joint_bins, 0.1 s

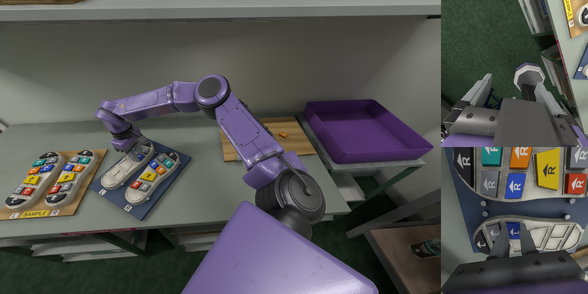R joints 108 28 57 70 89 88 168, 614 -200 898, 0 1 -100, -34 94 0, 24. L joints 152 52 44 92 -15 -120 69, 484 333 1130, 0 0 -100, 0 -100 0, 94. Torso joints 703. Base. Head -54 48. Camera 96 -63 1417, 39 -54 -75, -81 -59 0

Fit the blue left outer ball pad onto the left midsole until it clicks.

128 128 128 128 128 128 128 107 128 128 128 128 128 128 128 255 128 128 128 128 128 128
